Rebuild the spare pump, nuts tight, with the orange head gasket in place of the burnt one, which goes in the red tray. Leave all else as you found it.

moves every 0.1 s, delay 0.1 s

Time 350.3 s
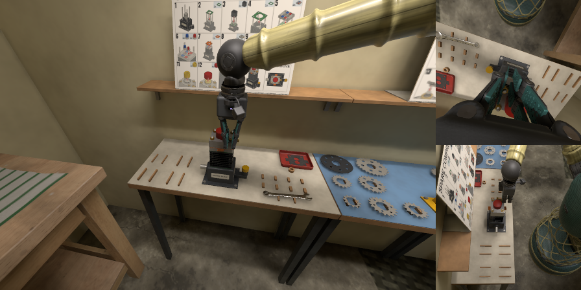C534 R511573362500600499403500523012e611484303

R504499501501480500507
R508500500501459500500e521522513
R509500501500451500500e526529516
R510500503500449500500e522529516
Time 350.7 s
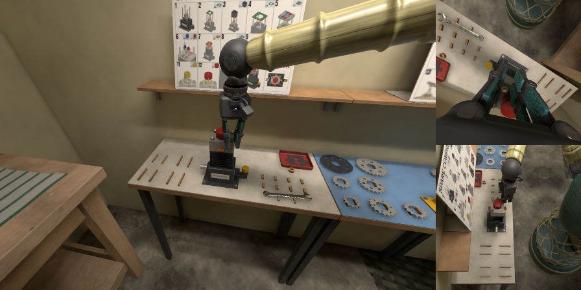C534 R513573362500600500403500475019e618492306

R508500504501449500500e519528515
R507500505501450500500e516526514
R506501507500450499500e512526515
R505501509500449499500e508525515
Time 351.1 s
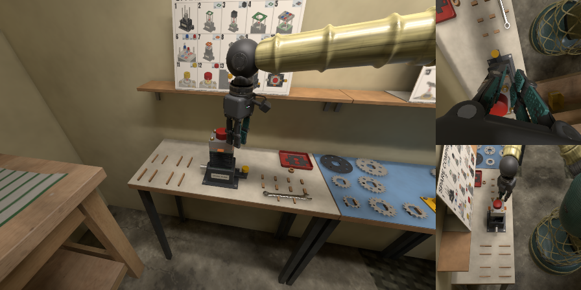C534 R516573364500600500448500415019e625504313

R502500509501449499500e507523514
R501500508501453500500e505520513
R500500505500471500500e502512509
R500500501500493500481
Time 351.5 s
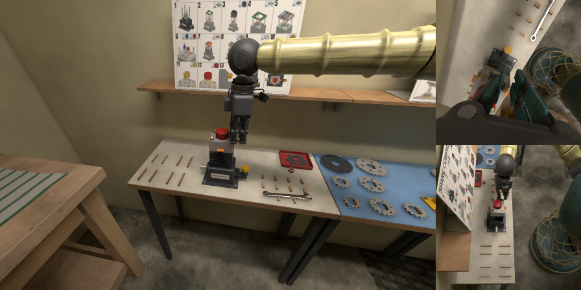C534 R517573368500600500508500400019e627512318

R499500496500519500500
R498499492500540500500e495482488
R496499490499550500500e493479487
R494499491499551500500e491477487
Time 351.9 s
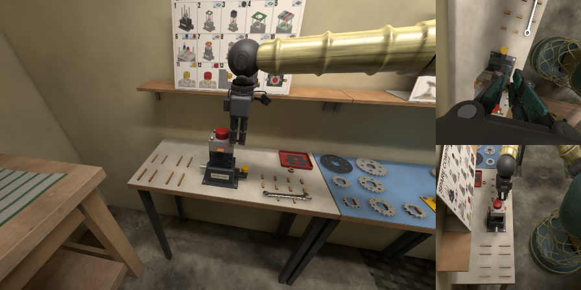C534 R517573365500600500461500408012e625505314

R493499492499551501500e489475486
R492499493500551501500e486474485
R491499495500551501500e482474486
R490499497499551501500e480473486
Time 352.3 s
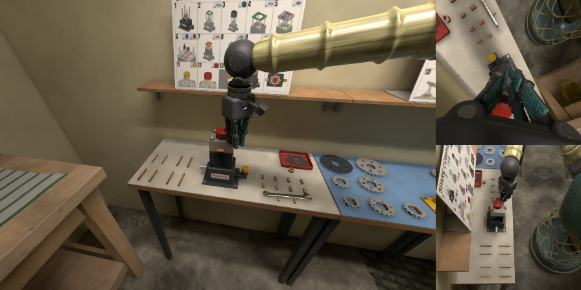C534 R514573362500600500408500461012e620494308

R489499499499551501500e477473486
R490499501500547500500e477475486
R494499501501529500500
R499499501501507500510
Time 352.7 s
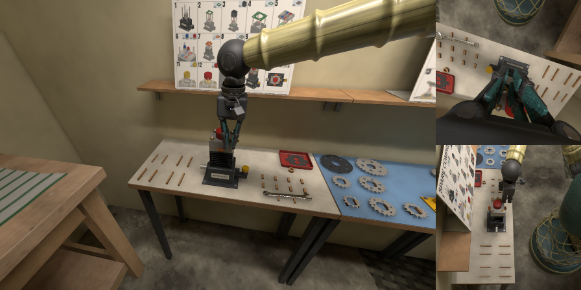C534 R510573362500600500403500524012e611484303

R504499501500480500507
R508499501500459500500e522523513
R510499502501450500500e526529516
R510499504501448500500e523529515
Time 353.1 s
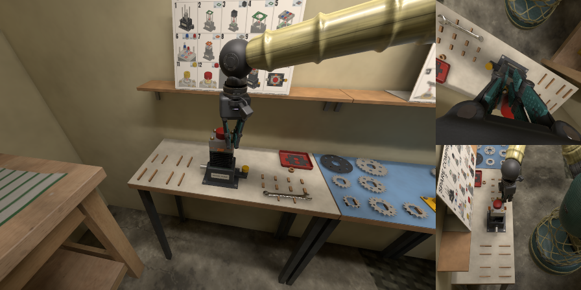C534 R513573362500600500403500476015e618492307

R508500505501448500500e519528514
R507500506501449500500e516527514
R506500507500449499500e513526515
R505500508500449499500e510524515
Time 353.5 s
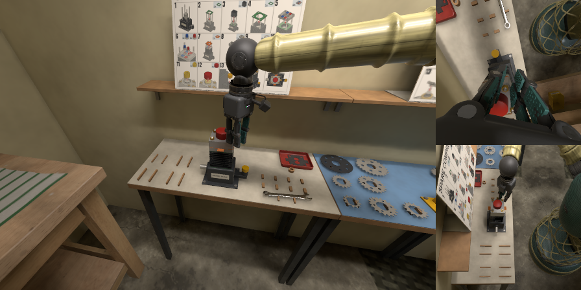C534 R516573364500600500448500415019e625504313

R503501509500449500500e507523514
R501501508500453500500e505521513
R500501505501471500500e502513509
R499500501501493500481e501503502
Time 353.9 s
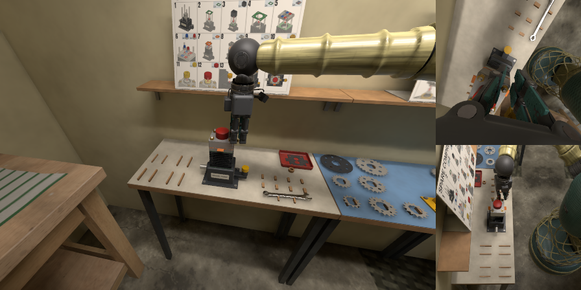C534 R517573368500600500509500400019e627512318

R499499495500519500500
R499499492500541500500e496482488
R497499490499550500500e493478486
R495499491499551500500e491476486
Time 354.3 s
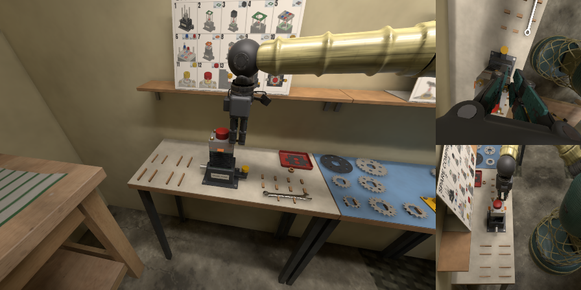C534 R517573365500600501461500408014e626506314

R494499492499551500500e488475486
R492499493499551500500e486474486
R491499495499551501500e484473486
R491499496500550501500e482473485
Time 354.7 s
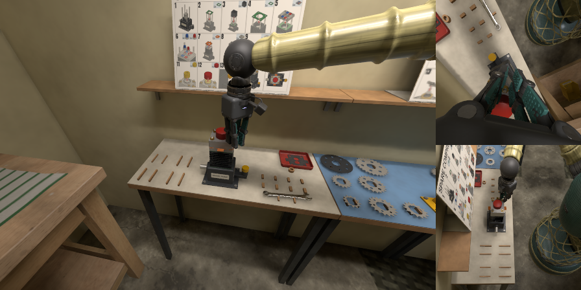C534 R514573362500600500408500461014e619495308

R490499498500551501500e479473485
R491499500500548501500e478475486
R494499500500529500500e486485491
R498499500500510500500e495495497
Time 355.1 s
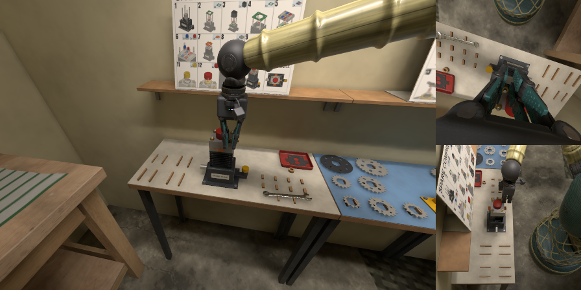C534 R511573362500600500403500523014e611485303

hold
hold
hold
R501499500500496500510
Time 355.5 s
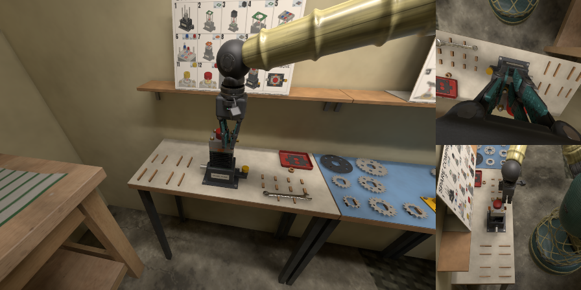C534 R510573362500600500403500525012e611485303

R504499500500478500507
R508499500501459500500e520522511
R510500501501451500500e523528515
R510500503501450499500e521528515
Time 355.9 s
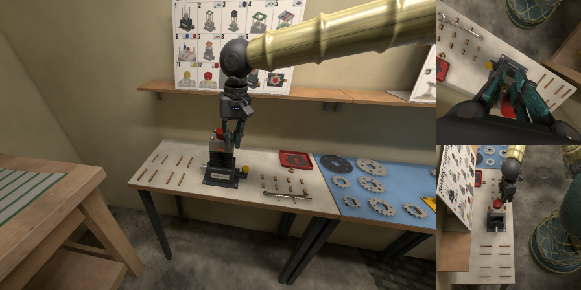C534 R513573362499600500403500475019e618493307

R508500504500449499500e517527515
R507501506500449499500e514526514
R506501508500449500500e512526514
R504500508500450500500e510525515
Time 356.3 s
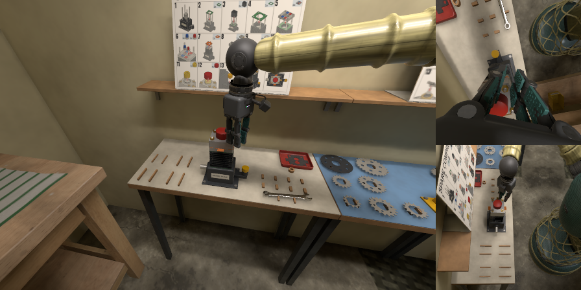C534 R516573364500600500448500414019e625504313

R503500508501450500500e507523515
R501500508501452499500e505520513
R500501506500470499500
R499501501500493500481
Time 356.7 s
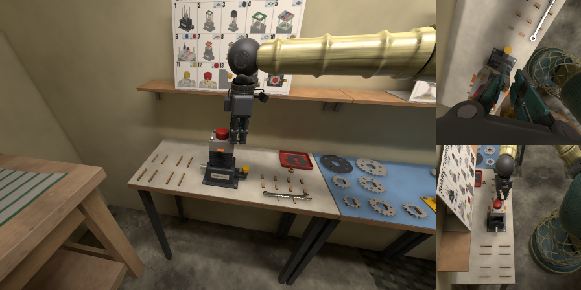C534 R517573368500600500509500400019e627512318

R499499495500520500500
R499499491500541500500e497482488
R497499490500550500500e495479487
R495499490499551501500e492477486
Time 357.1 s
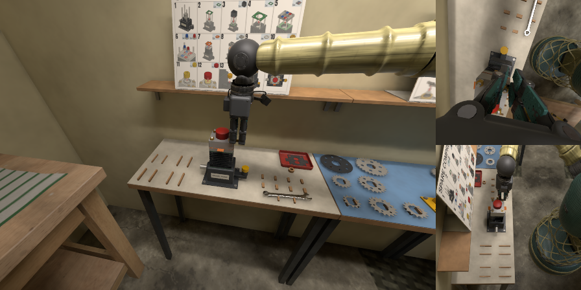C534 R517573365500600501461501408012e626506315

R493498492499551501500e489475485
R492498493499551500500e486474486
R491498495499551500500e483474487
R490498497500551501500e482473485
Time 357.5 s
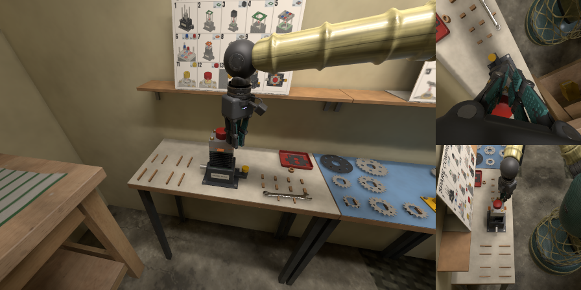C534 R514573362500600500408500461012e620495309

R490499498500551501500e479473485
R490498500500547501500e479474485
R494498501500529500500e486484490
R499498500500507500510e497496497
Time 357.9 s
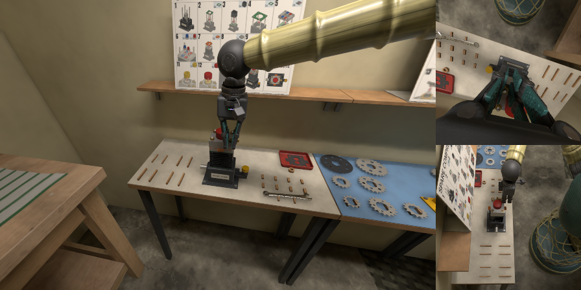C534 R510573362500600500403500523012e611485303

R504498500501480500507
R508499500501459500500e521522512
R510501501501450500500e524529516
R510501503500450500500e522529515
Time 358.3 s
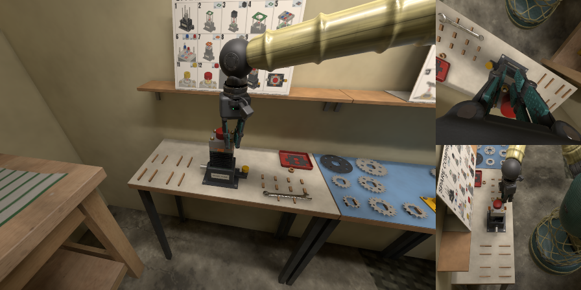C534 R513573362500600500403500474019e618493307

R508500504500449499500e518528514
R506500506501449499500e514526514
R506500507500450500500e512525514
R505500508500450500500e510524514
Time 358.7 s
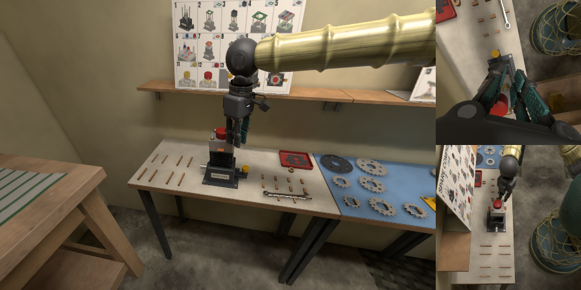C534 R516573364500600500448500415019e625504313

R503501509501449499500e507523515
R501501508501452499500e504521514
R500500505500470500500
R500500501500493500481
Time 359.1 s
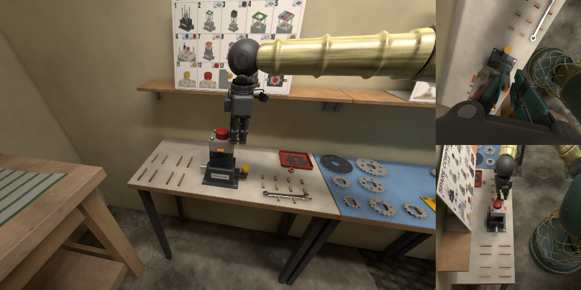C534 R517573367500600500509500400019e628513318

R499499496500520500500
R497500492500541500500e496482489
R496499489499550500500e494479487
R494499490499551501500e491477486
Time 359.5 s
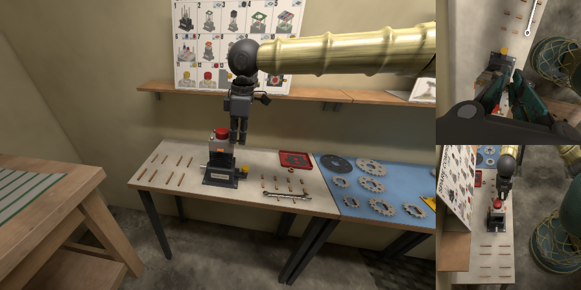C534 R517573365500600500461500408012e626507315

R492499492499551501500e489475486
R491499493499551501500e486475487
R490499495499551501500e484474487
R490499497500551501500e481473486
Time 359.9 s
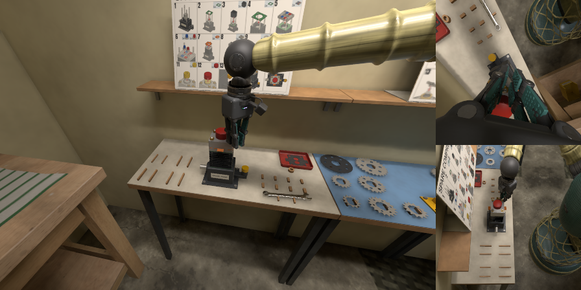C534 R514573362500600500408500461012e620495309

R489499499500551500500e478473486
R490499501500548500500e478475486
R494499501500530501500
R498499501
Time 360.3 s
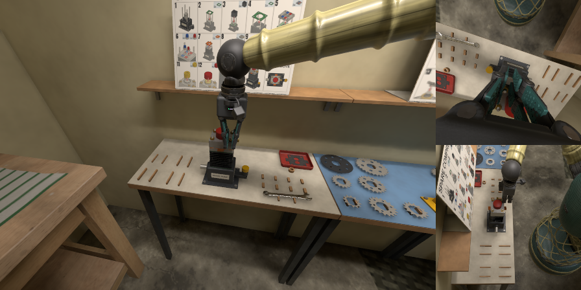C534 R511573362500600500403500524012e612486304

hold
hold
hold
R500499501501500500510
R500499501501500499507
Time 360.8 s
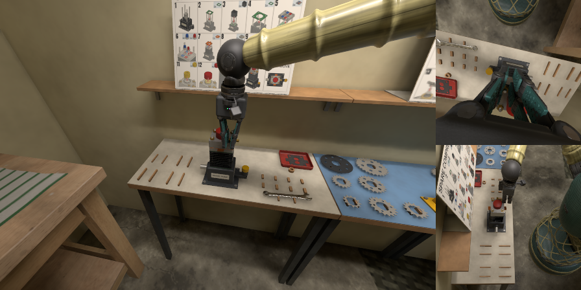C534 R510573361499600500403500525012e612486303

hold
hold
R501500499500496500500
R504500500500478500500
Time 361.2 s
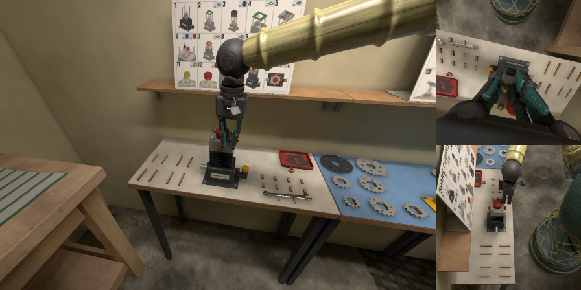C534 R510573362500600500403500524019e612485303

R507500501500460500500e520523513
R509501503500451500500e523529517
R509501504500449500500e521529516
R507500504500449499500e517527515
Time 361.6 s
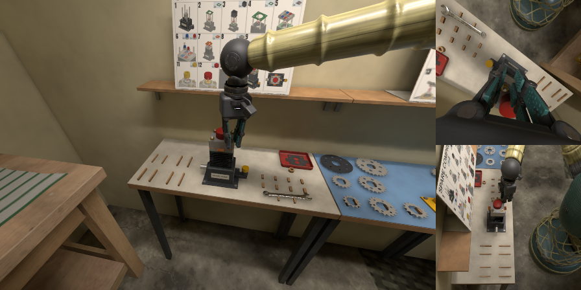C534 R513573362500600500406500465019e620496309

R506500505501450499500e514526514
R506500507501450500500e512525514
R504500507500449500500e509524514
R502500507500449499500e506522514
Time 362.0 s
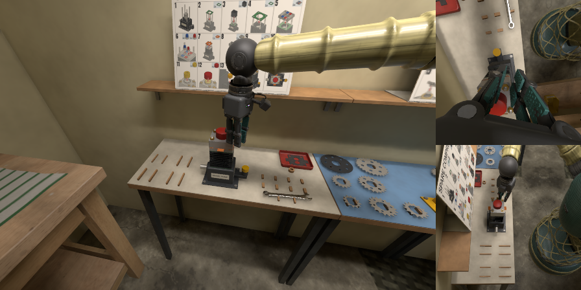C534 R516573365500600501456500410019e626507315

R501500508500453499500e504520513
R500500505500471500500e502512508
R500501501500490500481e501504503
R499500499
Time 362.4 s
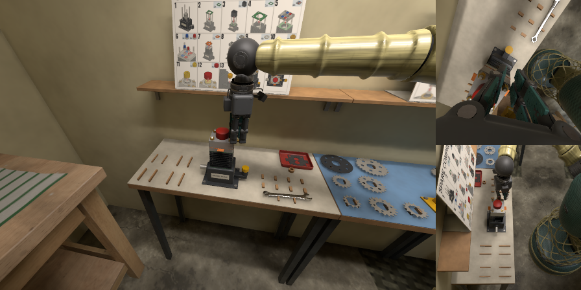C534 R517573367500600500510500400019e627513319

hold
R499500498500500500500
R499500498500503500500
R499500495500518500500
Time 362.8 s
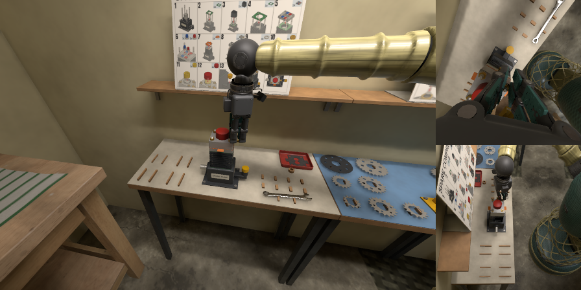C534 R517573368500600500509500400012e627513319

R499500493500534500500e498486490
R497499492499542500500e496484489
R496499492499544501500e494481488
R495499493499544501500e492479488
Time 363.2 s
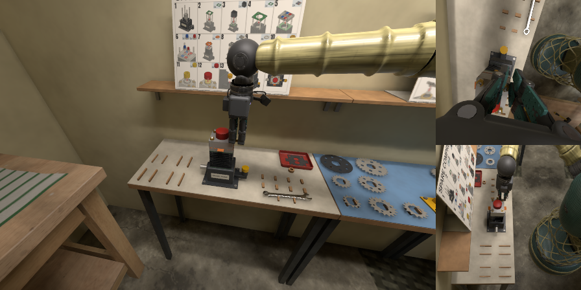C534 R516573365500600501460501408012e625505314

R494499494499544501500e491480489
R493499495499543501500e489479489
R493499496499540500500e487479489
R495499498500525500500e492487493
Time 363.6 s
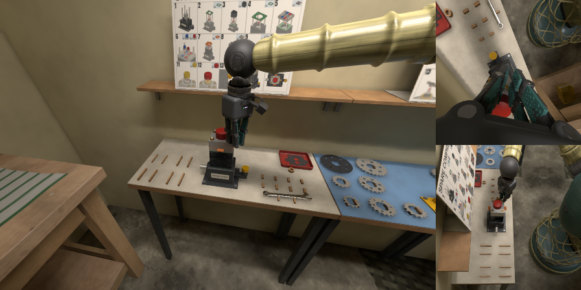C534 R514573363500600500413500451012e620496309

R498499499500509500500
hold
hold
R500499499
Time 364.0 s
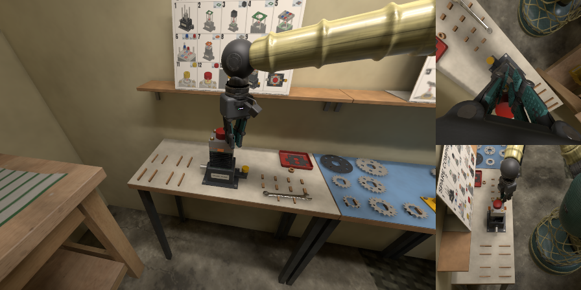C534 R513573362500600500406500465012e619495309

R500499498500500501510
R500499498500500500507
hold
R500500500
R500501501500497500500
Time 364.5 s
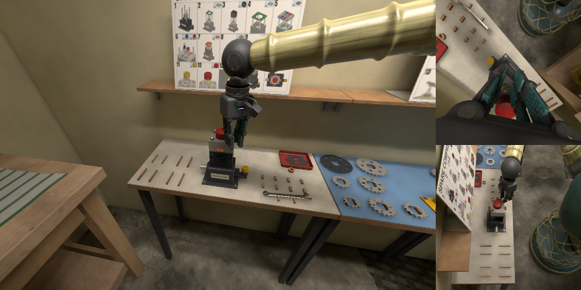C534 R513573362500600500406500465019e620495309

R502500502500483500500
R504499504500469500500e510517509
R505500505500463500500e512521511
R505501505500462500500e511521511
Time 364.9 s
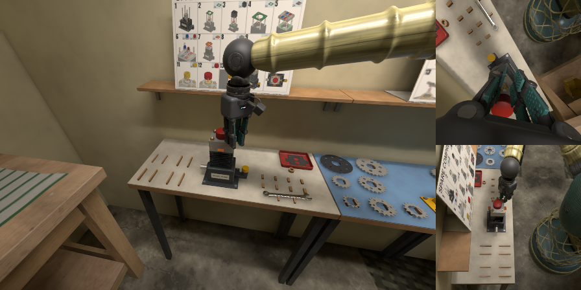C534 R515573363500600500422500438019e623501312

R504500505500462500500e509519511
R503500505501465500500e507517510
R502500504501478500500
R500500501500492500481
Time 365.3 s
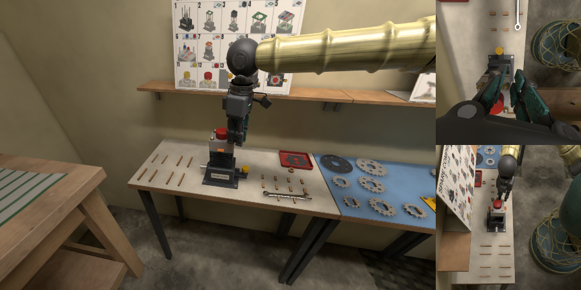C534 R516573365500600500464500407019e626508315

R499500499
hold
hold
R499500499500503500500
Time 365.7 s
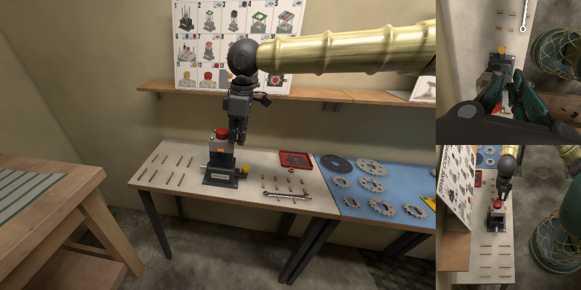C534 R516573365500600500466500406012e626508315

R498500497500516500500
R497500495499530500500e494486492
R495500494499537500500e492484491
R495500495499538500500e491483491
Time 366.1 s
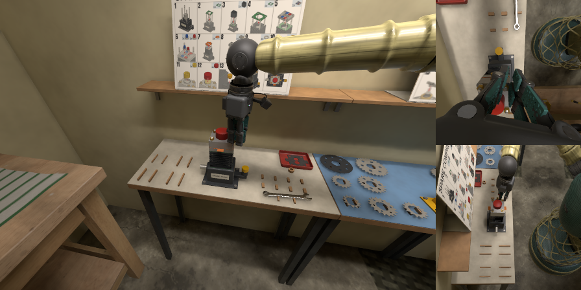C534 R516573364500600500439500420012e624502313

R494500496499538500500e489481490
R494500497499536500500e489482491
R496500498500523500500
hold
